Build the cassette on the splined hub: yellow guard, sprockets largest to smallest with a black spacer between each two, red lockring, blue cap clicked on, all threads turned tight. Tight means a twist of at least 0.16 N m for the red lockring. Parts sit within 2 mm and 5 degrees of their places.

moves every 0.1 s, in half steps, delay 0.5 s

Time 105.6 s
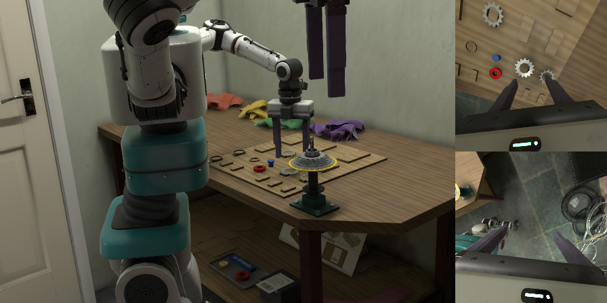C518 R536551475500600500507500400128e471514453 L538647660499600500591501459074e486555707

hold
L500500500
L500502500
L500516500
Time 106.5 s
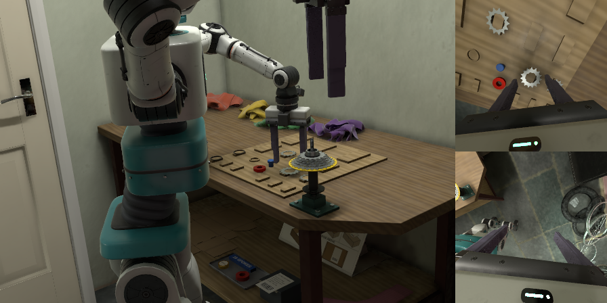C518 R536551475500600500507500400128e471514453 L537653666500600501591500459074e481558709

hold
L500500500500500500480
hold
hold
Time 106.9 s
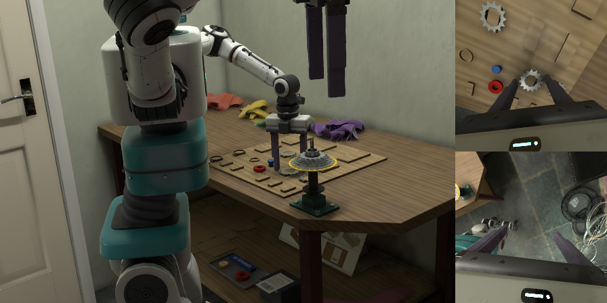C518 R536551475500600500507500400128e471514453 L537659666500600501591501459074e483560708

hold
hold
hold
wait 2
L502470496
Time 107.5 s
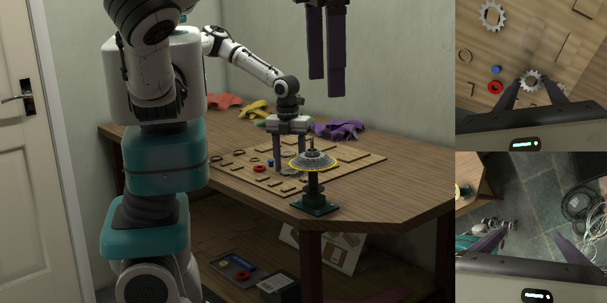C518 R536551475500600500507500400128e471514453 L537659666500600501591500459064e483560708

L503440488
L507426465
L510428443e527472489
L513432430e542468482
L513436424e550472475
L512436422e551470471
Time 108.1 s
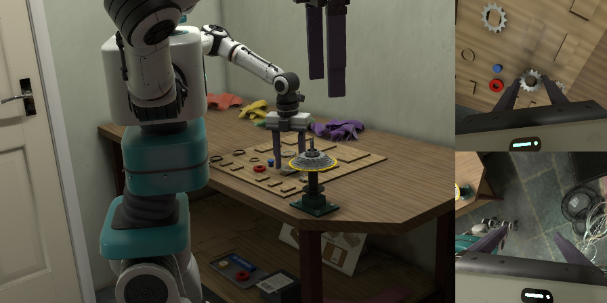C518 R536551475500600500507500400128e471514453 L537655665500600501591500459064e483559708

L512436422
L513436424
L515438424
L514438422
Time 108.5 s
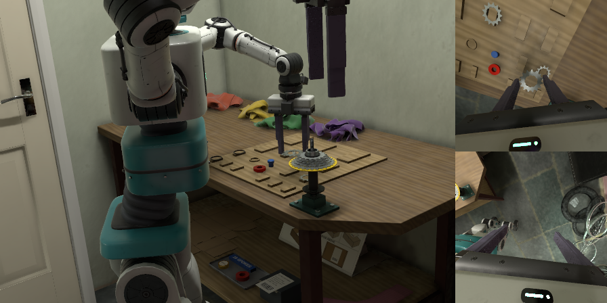C518 R536551475500600500507500400128e471513453 L539639653500600501591500459064e488554706

L514438422
L514446420
L514458418e546468437
L514478422e542476439
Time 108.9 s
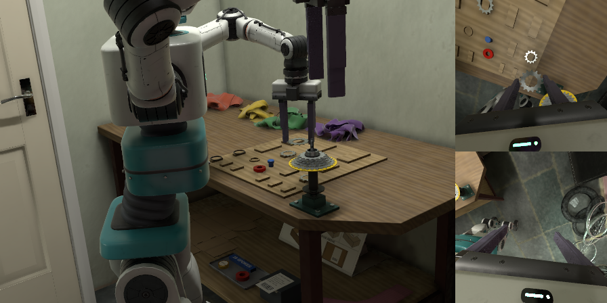C518 R536551475500600500507500400128e471514453 L541626638500600501591501459064e499547698

L512500435e537494446
L508524457e525508465
L504540480e515516484
L501544494
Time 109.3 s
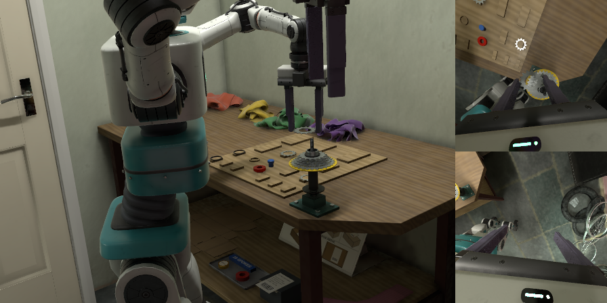C518 R536551475500600500507500400128e471514453 L544612618500600501591501459064e511540686

L500540498
L500526500
hold
hold
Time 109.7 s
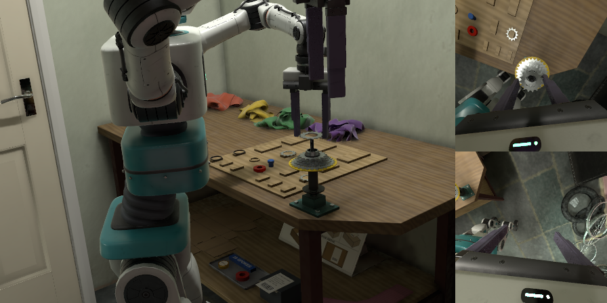C518 R536551474500600500507500400128e471514453 L546614605499600501591501459064e519538675

hold
L500504500
L500510500
L500518500
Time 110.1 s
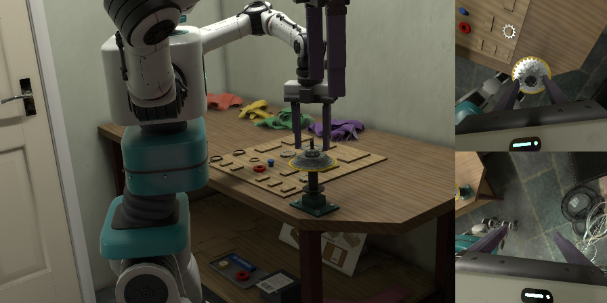C518 R536551475500600500507500400128e471513453 L547621605500600501591501459064e520542674

L500520500
hold
L500504500
hold
hold
